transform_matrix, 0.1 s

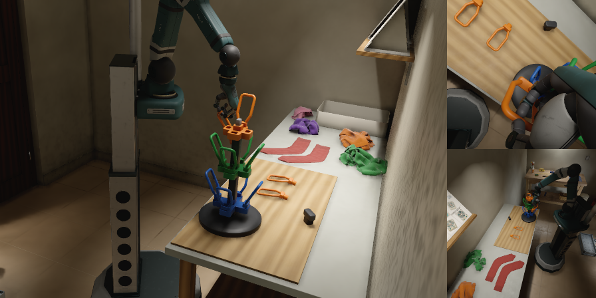R 280 -231 1219, -49 35 -80, 65 -46 -60, 0, tips 18 35 106, 20 54 109, 7 45 63. Base. Camera 64 -1761 1727, 14 91 -39, 99 -13 7
matrix: 0.575 0.653 -0.493 0.280 0.818 -0.459 0.347 -0.231 0.000 -0.603 -0.798 1.219; gripper: 0.000; thumb: 0.018 0.035 0.106; index: 0.020 0.054 0.109; middle: 0.007 0.045 0.063
base: 0.000 0.000 0.000

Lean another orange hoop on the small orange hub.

matrix: 0.582 0.623 -0.523 0.260 0.813 -0.431 0.391 -0.251 0.018 -0.653 -0.757 1.264; thumb: 0.018 0.040 0.104; index: 0.021 0.046 0.104
